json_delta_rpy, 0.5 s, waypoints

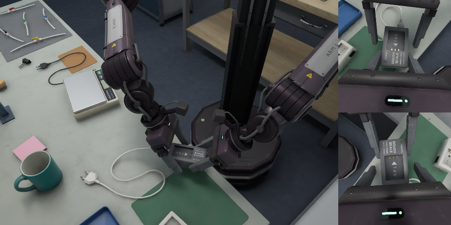R 553 -284 62, 25 47 -85, 97 -16 19, 94. L 560 -241 62, 2 -73 -68, -97 16 -19, 60. Camera 929 -256 679, -65 -9 -76, -7 100 -6

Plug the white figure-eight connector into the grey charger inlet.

{"right": {"position": {"x": 0.0, "y": 0.1, "z": 0.1}, "grip": 0.45}, "left": {"position": {"x": 0.1, "y": -0.3, "z": 0.6}, "rotation": {"roll": -0.1, "pitch": -0.9, "yaw": 0.0}, "grip": 0.45}}
